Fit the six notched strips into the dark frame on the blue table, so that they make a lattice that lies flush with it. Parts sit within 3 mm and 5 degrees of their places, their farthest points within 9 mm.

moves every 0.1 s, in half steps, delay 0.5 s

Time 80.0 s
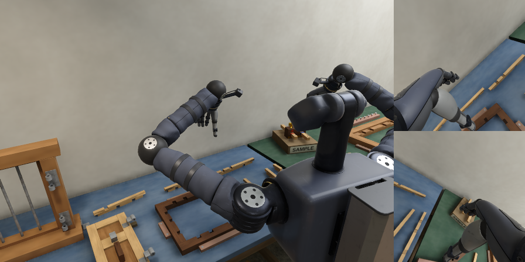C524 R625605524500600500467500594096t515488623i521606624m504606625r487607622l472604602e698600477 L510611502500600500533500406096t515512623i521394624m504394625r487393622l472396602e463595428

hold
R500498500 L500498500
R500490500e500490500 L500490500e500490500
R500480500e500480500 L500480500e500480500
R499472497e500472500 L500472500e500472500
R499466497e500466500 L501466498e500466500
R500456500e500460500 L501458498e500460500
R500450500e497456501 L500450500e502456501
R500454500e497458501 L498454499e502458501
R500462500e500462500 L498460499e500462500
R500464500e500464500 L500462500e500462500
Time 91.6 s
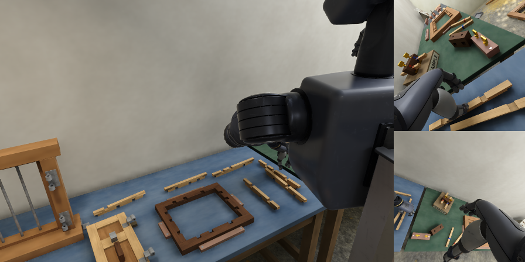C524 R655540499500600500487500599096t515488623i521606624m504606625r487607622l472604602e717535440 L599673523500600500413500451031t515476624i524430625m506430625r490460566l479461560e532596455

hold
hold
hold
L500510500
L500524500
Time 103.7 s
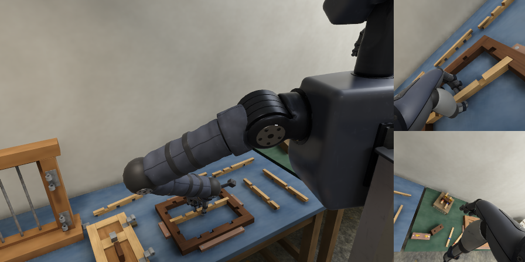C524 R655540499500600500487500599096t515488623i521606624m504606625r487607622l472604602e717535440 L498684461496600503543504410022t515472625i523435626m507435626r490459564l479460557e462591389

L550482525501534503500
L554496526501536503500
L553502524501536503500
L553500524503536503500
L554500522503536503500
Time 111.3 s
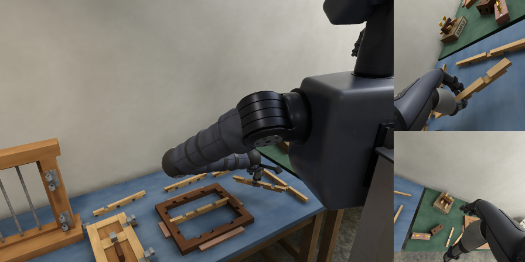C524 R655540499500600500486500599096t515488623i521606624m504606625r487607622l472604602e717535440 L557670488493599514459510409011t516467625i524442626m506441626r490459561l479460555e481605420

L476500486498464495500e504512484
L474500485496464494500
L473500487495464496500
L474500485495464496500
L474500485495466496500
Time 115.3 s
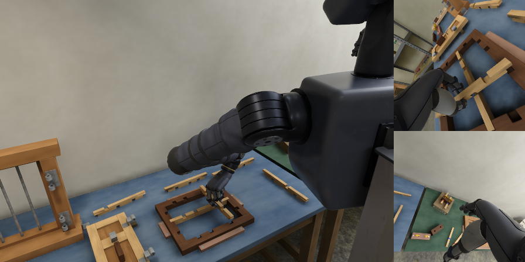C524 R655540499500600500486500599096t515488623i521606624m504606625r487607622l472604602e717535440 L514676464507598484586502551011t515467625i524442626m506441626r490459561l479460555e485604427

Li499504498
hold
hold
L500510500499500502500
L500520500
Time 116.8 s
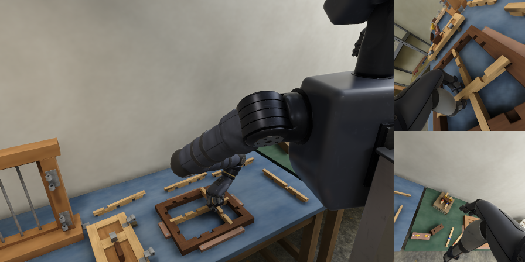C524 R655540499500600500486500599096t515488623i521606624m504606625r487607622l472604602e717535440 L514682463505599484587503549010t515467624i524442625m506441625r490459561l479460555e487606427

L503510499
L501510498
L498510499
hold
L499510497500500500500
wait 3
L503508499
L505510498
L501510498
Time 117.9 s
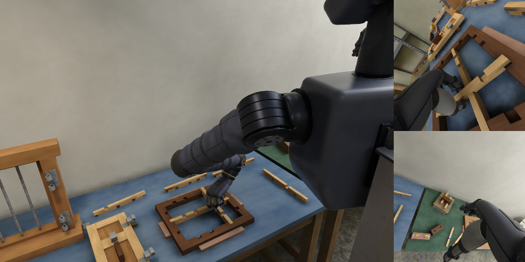C524 R655540499500600500487500599096t515488623i521606624m504606625r487607622l472604602e717535440 L514683463505599485587503549011t516467624i524442625m506441625r490459561l479460555e487606427

L496508498
hold
L501508498500500500500
hold
hold
hold
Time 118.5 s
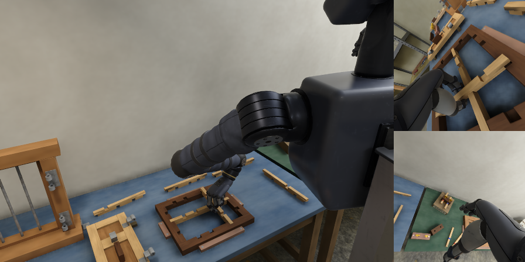C524 R655540499500600500486500599096t515488623i521606624m504606625r487607622l472604602e717535440 L514683463505599485587503549011t516467624i524442625m506441625r490459561l479460555e488606427

hold
Lt501496499i500502500
Lt500499500i500501500m500501500
Lt500501500i500499500m500499500
Lt500502500i500498500m500498500
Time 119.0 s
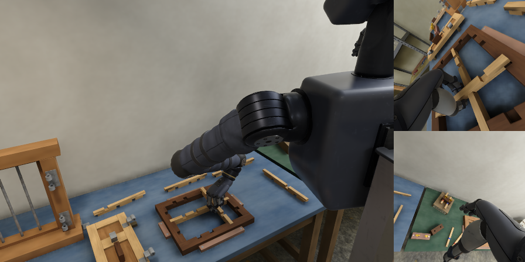C524 R655540499500600500486500599096t515488623i521606624m504606625r487607622l472604602e717535440 L514683463505599485587503549011t516468624i524442625m506441625r490459561l479460555e488607427

Lt500503500i500496500m500496500
Lt500504500i500496500m500496500
Lt500503500i500496500m500496500
Lt500501500i500497500m500497500r500500502l500500502
L500498500t500499500r500501503l500500503
L500486500r500501504
L499470502
L496458509l500500502
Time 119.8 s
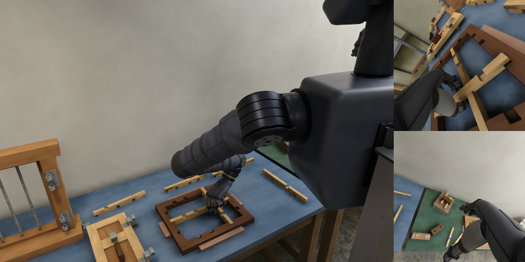C524 R655540499500600500487500599096t515488623i521606624m504606625r487607622l472604602e717535440 L514684463505599484587503549019t515472625i524438625m506437625r490459561l479460555e488607426

L496458520r499500501
L492474540500502500500
L489492558l500501501e517484537
L490502561
L490508552500502500500
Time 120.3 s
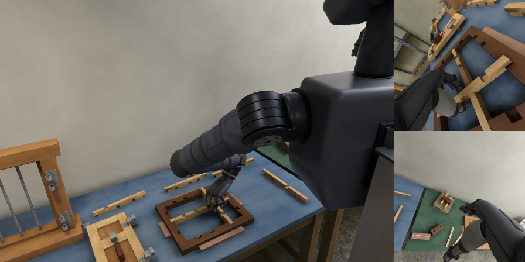C524 R655540499500600500486500599096t515488623i521606624m504606625r487607622l472604602e717535440 L514680463505599485587503549021t515471625i524436625m506435625r491460565l478460558e486605427

L495516528l501500500
L499522508
L499530497i500499500
L498526499
L500518500
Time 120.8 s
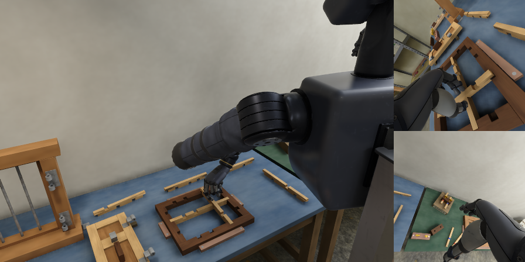C524 R655540500500600500487500599096t515488623i521606624m504606625r487607622l472604602e717535440 L512676476505599484588503548021t515471625i524436625m506435625r490460566l478461560e491602435

Li501497502
Li502496502
hold
L503514499t500504500i502491502m500496500
L503502499i502489502m500495500
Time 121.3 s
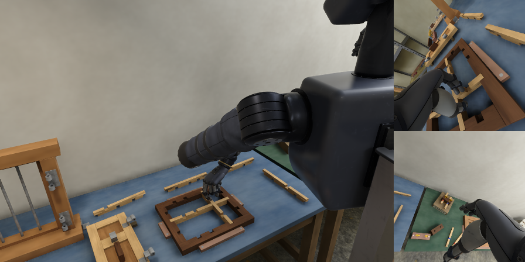C524 R655540499500600500486500599096t515488623i521606624m504606625r487607622l472604602e717535440 L511679478504599485588504548020t515471625i523437624m506435625r490460566l479461560e493603436

L500484500t500504500i502488502
L498456504499502497500i501490501
L504436510502506496500i499500500
L514452525503518497500i499504499
L521478543505530498500i499505499e511480526
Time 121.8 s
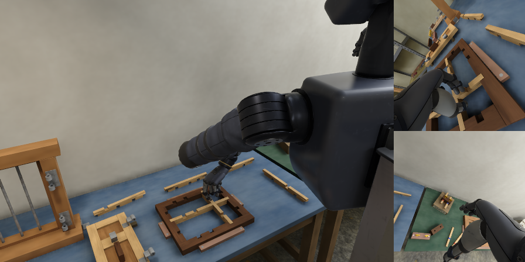C524 R655540499500600500487500599096t515488623i521606624m504606625r487607622l472604602e717535440 L512679478504599485588504548024t515473625i524436625m506433625r490460566l479461560e493603436

L526494554505534498500e519482532
L523500555504534495500
L523502555506534496500
L522502552505534498500
L524500551505536498500
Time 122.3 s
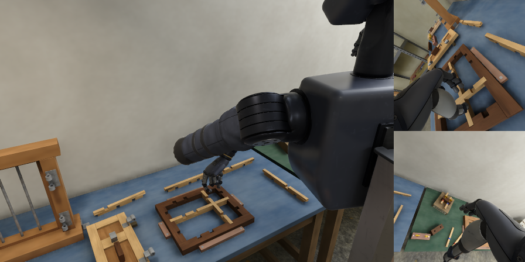C524 R655540499500600500486500599096t515488623i521606624m504606625r487607622l472604602e716535440 L514669482505599486592501539032t515476625i524428626m506430625r490460566l479461560e491598438

L523500550506536496500
L524500553508534497500
L523500555507534499500
L524500553505534498500
L524500553505534498500e518486518
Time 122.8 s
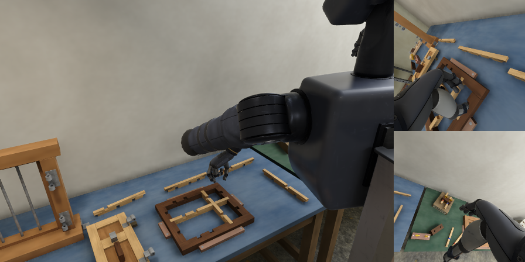C524 R655540500500600500486500599096t515488623i521606624m504606625r487607622l472604602e716535440 L520669497504599488600497507031t515476625i524430625m506430625r490460566l479461560e497596445

L522502552507534499500e518486518
L523500550505534498500
L523500550504536500500
L524500553506536500500
L524500553506534500500
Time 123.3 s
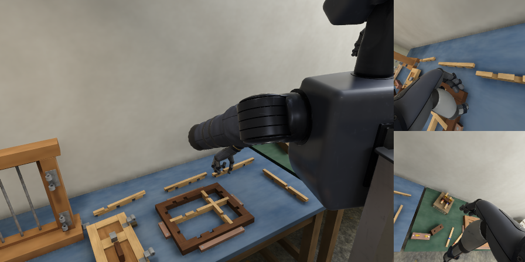C524 R655540500500600500486500599096t515488623i521606624m504606625r487607622l472604602e716535440 L527669512503600492596495473031t515476625i524430625m506430625r490460566l479461560e503593450

L524500553504534500500
L522500552504534500500
L522500552504534500500
L521502550504532500500
L521504543504530500500
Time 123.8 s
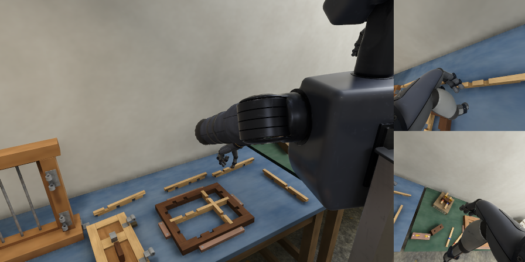C524 R655540499500600500487500599096t515488623i521606624m504606625r487607622l472604602e716535440 L534669527501600496582497443031t515476625i524430625m506430625r490460566l479461560e509591453

L514516529504520500500
L507524516503510499500
L500518504
L500506500502500501500
hold
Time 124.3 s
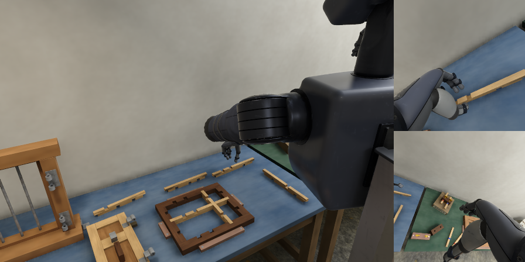C524 R655540499500600500487500599096t515488623i521606624m504606625r487607622l472604602e716535440 L540669541500600498560499420031t515476625i524430625m506430625r490460566l479461560e518590456

hold
L501510498
L501524498
L503538499
L502546501
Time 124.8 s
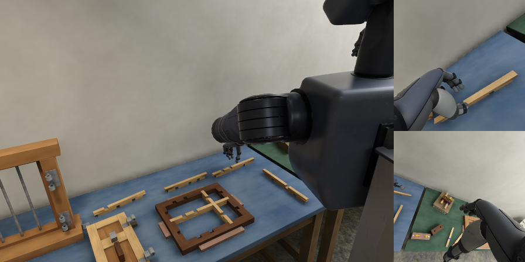C524 R655540499500600500486500599096t515488623i521606624m504606625r487607622l472604602e716535440 L541673544500600500554500416031t515476625i524430625m506430625r490460566l479461560e521592456

L500540500
L500526500
L500512500
hold
hold
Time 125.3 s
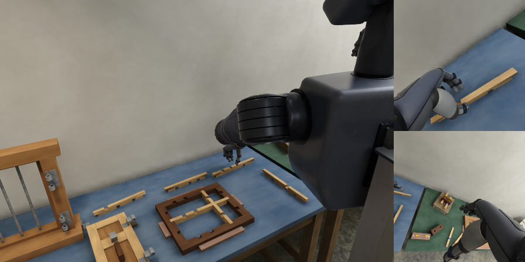C524 R655540499500600500487500599096t515488623i521606624m504606625r487607622l472604602e716535440 L542679544500600500554500416031t515476625i524430625m506430625r490460566l479461560e528596455

Lt500496500i500504500m500505500
Lt500495500i500505500
Lt500495500i500505500m500505500
Lt500495500i500505500m500506500
Lt500495500i500505500m500505500
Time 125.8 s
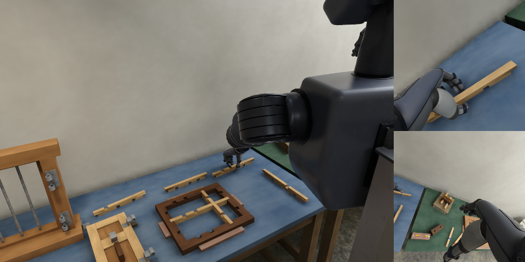C524 R655540499500600500486500599096t515488623i521606624m504606625r487607622l472604602e716535440 L542684544500600500554500416031t515476625i524430625m506430625r490460566l479461560e534597455

Li500505500m500506500
Lt499495500i500505500m500506500
Lt499497500i500505500m500503500
Lt500500499i500506500m500500499
Lt500495498i499502499m500503498
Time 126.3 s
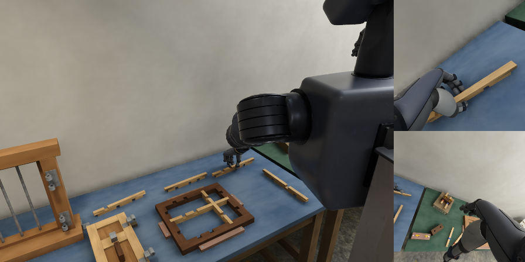C524 R655540499500600500486500599096t515488623i521606624m504606625r487607622l472604602e716535440 L542684544500600500554500416018t515470625i524436625m506437626r490460566l479461560e534597455

Lt501492498m500504498r500499498l500500498
Li499500499r500500497
Lm500503499l500500497
Lt500494498i500502499r500499497
hold
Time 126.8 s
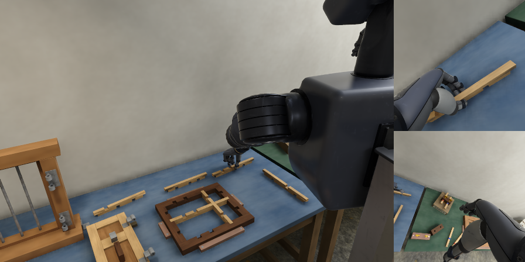C524 R655540499500600500486500599096t515488623i521606624m504606625r487607622l472604602e717535440 L542684544500600500554500416012t515469625i524442626m506441626r490460566l479461560e534597455

Ll501499498
L500488500
L500472500
L498454499e442474509
L498442499
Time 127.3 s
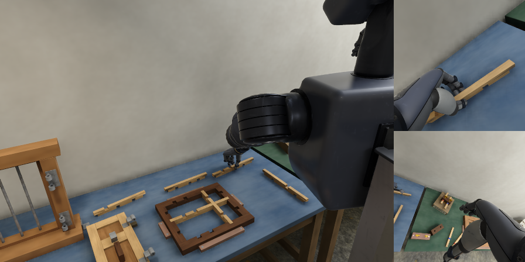C524 R655540499500600500487500599096t515488623i521606624m504606625r487607622l472604602e717535440 L542684544500600500554500416011t515467625i524441625m506441625r490460562l478461556e534597455

L498450499
L500464500
L503482499
hold
L500500500
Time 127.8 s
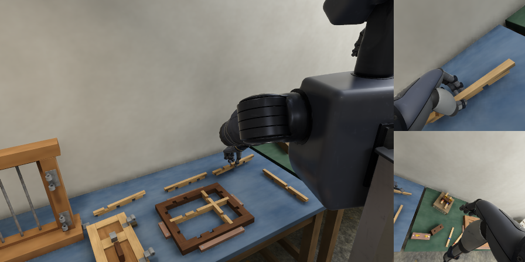C524 R655540499500600500487500599096t515488623i521606624m504606625r487607622l472604602e716535440 L542677544500600500554501416011t515467624i524441625m506441626r490459561l479460555e523592456

hold
L499498497
L495498485
L488498467500502500500
L478500443
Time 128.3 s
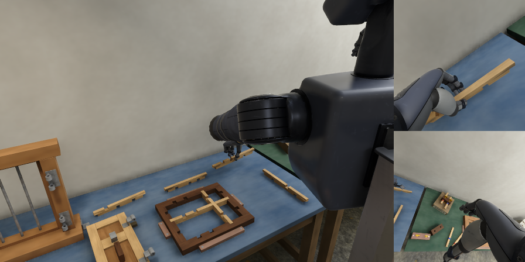C524 R655540499500600500487500599096t515488623i521606624m504606625r487607622l472604602e716535440 L542670544500600500554500416011t515467624i524441625m506441626r490459561l479460555e519590457

L471500423500502500500
L468500409499502502500e411494459
L466500404499502502500e417490455
L466498404e423492451
L467500402499502502500e429494447
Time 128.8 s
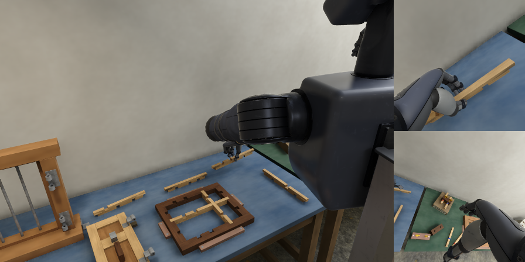C524 R655540500500600500486500599096t515488623i521606624m504606625r487607622l472604602e716535440 L540670539500600500553500415011t515467624i524441625m506441626r490459561l479460555e509591454

L469500403499504502500e434494445
L467500402e439492443
L466500404498502499500t500495499m500505498e444490442
L466500404499502502500e448490442
L466500404499504502500e451488439
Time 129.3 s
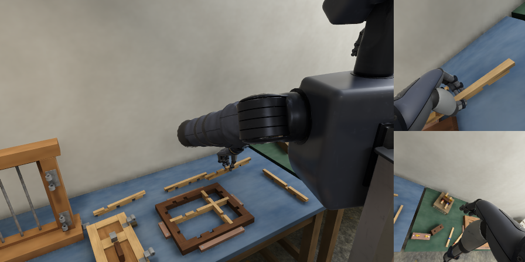C524 R655540499500600500486500599096t515488623i521606624m504606625r487607622l472604602e717535440 L531670514499600501552502415011t515467624i524441625m506441626r490459561l479460555e487589441

L466500404e455486436
L469500403499502502500e460486434
L469500403499502502500e465484434
L466500404499502502500e465480432
L466502404e469478433
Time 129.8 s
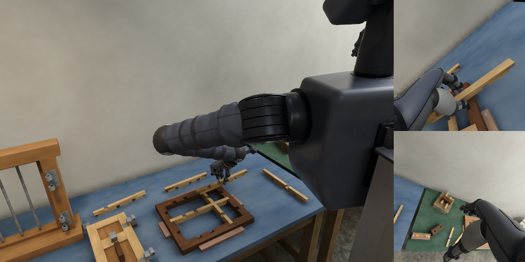C524 R655540499500600500486500599096t515488623i521606624m504606625r487607622l472604602e716535440 L521670488497600501550502413011t515468625i524441625m507442625r490459561l479460555e471586425

L469510412500502500500
L475518425500502500500
L483528452
L493530480
L500520496
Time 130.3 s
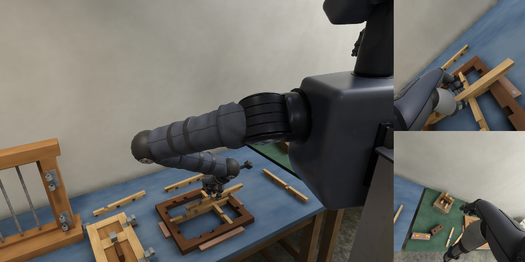C524 R655540499500600500487500599096t515488623i521606624m504606625r487607622l472604602e717535440 L511670461496600501548503412011t515468625i524441625m507442625r490459561l479460555e460581406

hold
hold
hold
L499502497498502499500
L499504497496504498500
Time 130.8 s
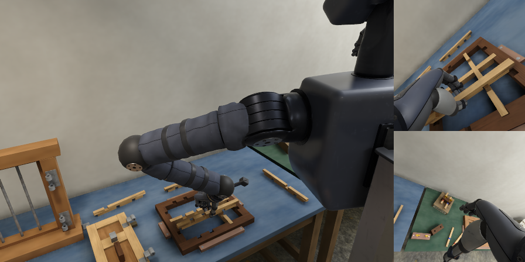C524 R655540499500600500487500599096t515488623i521606624m504606625r487607622l472604602e717535440 L506676447496600501547503412011t515468625i524441625m507442625r490459561l479460555e459581400

L499506497
L501506498497502497500
hold
hold
hold
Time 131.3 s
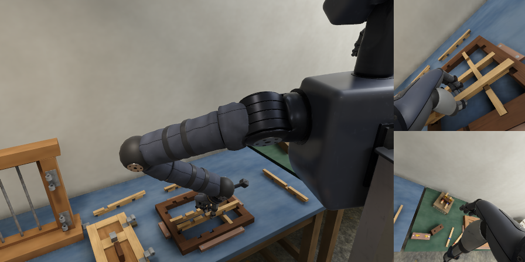C524 R655540499500600500486500599096t515488623i521606624m504606625r487607622l472604602e717535440 L506676447496600500546502411011t516468625i524441625m507442625r490459561l479460555e459581399

hold
L500502500
L500512500502500501500
L500520500
L501520498
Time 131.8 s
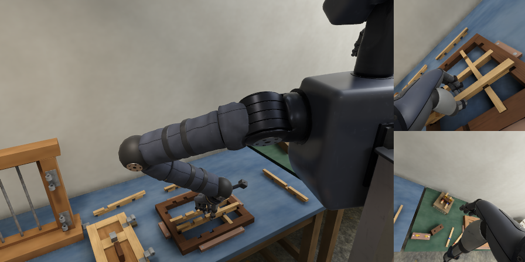C524 R655540499500600500486500599096t515488623i521606624m504606625r487607622l472604602e717535440 L506677446498600498545499410011t516468625i524441625m507442625r490459561l479460555e459581399

L500518500
L500518500
L499516497
L498512499
hold
hold
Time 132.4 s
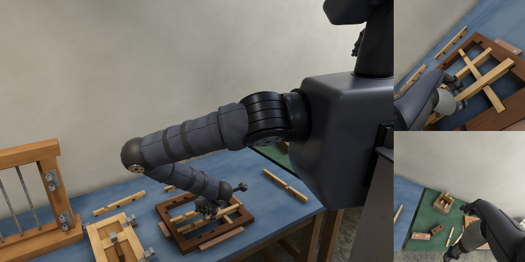C524 R655540499500600500486500599096t515488623i521606624m504606625r487607622l472604602e717535440 L506681446498600499545500410011t516468625i524441625m507442625r490459561l479460555e460584400

Li500501500m499503499
Lt500495499m500502499
Lt500498500i500501500m500501500
Lt500501500i500499500m500499500
Lt500502500i500498500m500498500
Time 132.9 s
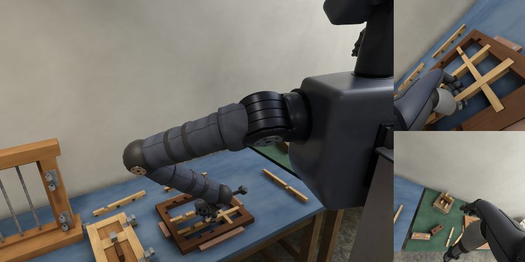C524 R655540499500600500487500599096t515488623i521606624m504606625r487607622l472604602e717535440 L506684446498600499545500410011t515468625i524441625m507442625r490459561l479460555e460585401

Lt500503500i500496500m500496500
Lt500504500i500496500m500496500
Lm500496500
Lt500501499i500498500m500496500r500500502l500500502
Lt500499499i500498500r500501503
Ll500500502
L500498500r500501503l500500502
L500484500r500500502e497488503
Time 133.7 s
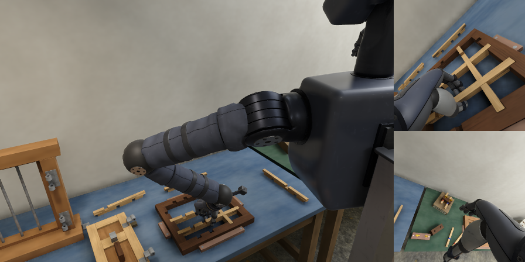C524 R655540499500600500486500599096t515488623i521606624m504606625r487607622l472604602e717535440 L506684446498600499545500410020t515473625i524437625m506438625r490459561l479460555e460585401

L503472499r500500502
L515476491500496500500l500501501
L525486482500492500500
L521502487
L509516495l501500501
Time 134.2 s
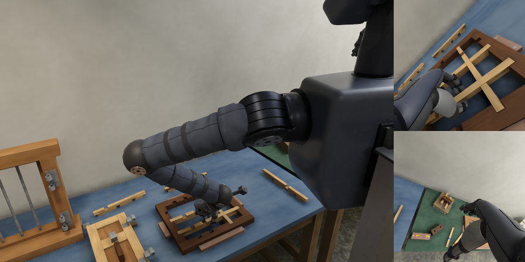C524 R655540499500600500486500599096t515488623i521606624m504606625r487607622l472604602e717535440 L506682446498600499545500410022t515472624i524435625m507435625r490460565l478460558e460584401

L503516497
hold
Lm500499502
L502512496496500498500
hold
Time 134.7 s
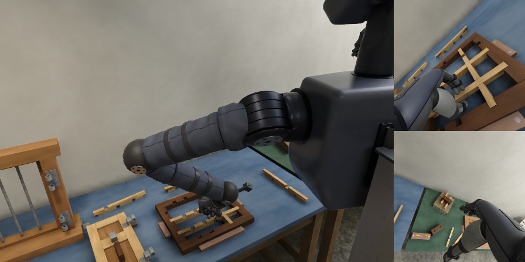C524 R655540499500600500486500599096t515488623i521606624m504606625r487607622l472604602e717535440 L510680444497600500548501412022t515472624i524434625m506435624r490460566l478461559e461585401

Li499501501m500498503
L502508494t500504500i499495501m500493503
L502496494m500491503
L499480497i500494500m501491502
L490454504i500498499m501493501
L478438506m500500499
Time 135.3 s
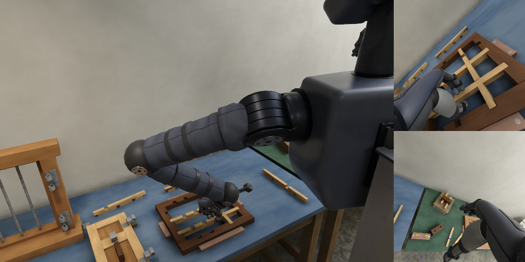C524 R655540499500600500486500599096t515488623i521606624m504606625r487607622l472604602e717535440 L510680444497600500548502412021t515472624i524435625m506436624r490460566l479461560e461585401

L448454516500498500500i501501500m500503499
L420480528501496498500
L404496534501496498500
L399500534500496500500
L399500534500496500500
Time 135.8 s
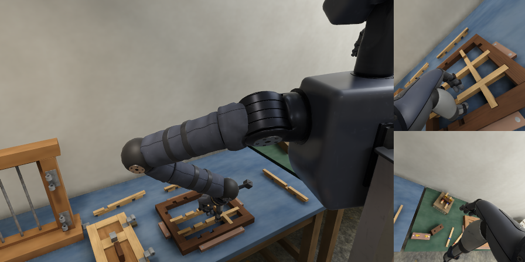C524 R655540500500600500486500599096t515488623i521606624m504606625r487607622l472604602e717535440 L509673444497600499548500412033t515475624i523430625m507426627r490460566l479461560e458579398

L402500533503496499500
L404500534
L405500532500496500500
L403500531500496500500e498486506
L401500535502496501500
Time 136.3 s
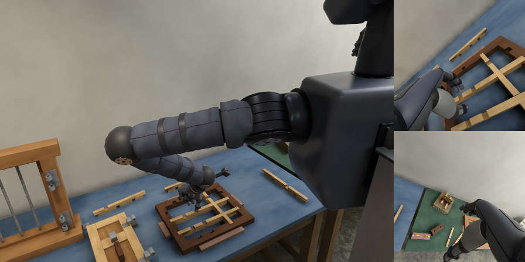C524 R655540499500600500486500599096t515488623i521606624m504606625r487607622l472604602e717535440 L486669453498600499551500414031t515476624i524430626m507430626r490460566l479461560e454568388

L401500535502496501500
L405500532500496500500
L404500534500496500500
L402500533500496500500
L405502532500496500500
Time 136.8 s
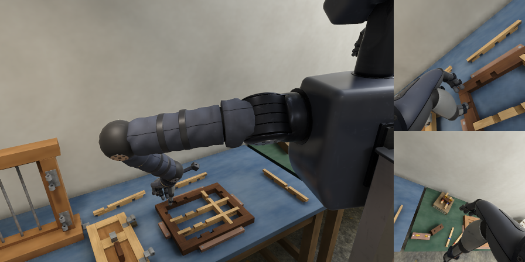C524 R655540499500600500487500599096t515488623i521606624m504606625r487607622l472604602e717535440 L459669462499600499554500416031t515476624i524430626m507430626r490460566l479461560e453564388

L407502531501496498500
L425500525
L445500518502498501500e509500547
L455500514e509506541
L457502515499498502500e511520531
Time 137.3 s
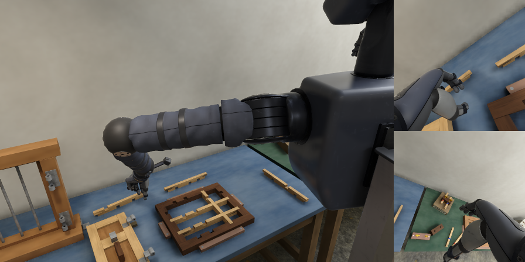C524 R655540499500600500486500599096t515488623i521606624m504606625r487607622l472604602e717535440 L432669472500600499557500418031t515476624i524430626m507430626r490460566l479461560e454566395

L468516510
L481524505500498500500
L491518501
hold
hold
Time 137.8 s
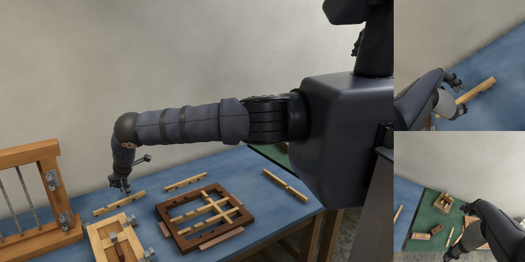C524 R655540499500600500486500599096t515488623i521606624m504606625r487607622l472604602e717535440 L415669478500600500558500419031t515476624i524430626m507430626r490460566l479461560e457568407

hold
hold
L502512501
L502524501
L500538500
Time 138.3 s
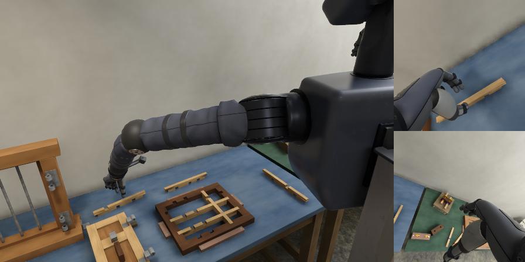C524 R655540499500600500486500599096t515488623i521606624m504606625r487607622l472604602e716535440 L411673480500600500559500419031t515476624i524430626m507430626r490460566l479461560e459574409

L500544500
L500540500
L500528500
L501514498
hold
